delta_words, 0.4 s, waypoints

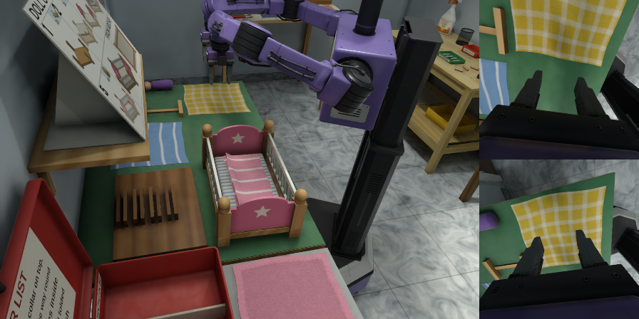R -77 646 1440, 0 100 -1, 98 0 19, 55. L -40 645 1255, 0 100 -1, 98 0 19, 55. Base. Camera 793, 3 63 77, 100 -5 0

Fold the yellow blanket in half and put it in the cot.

R left 3 down 102 away 30 tipaway 0 L left 4 down 102 away 28 tipaway 0 B500500500
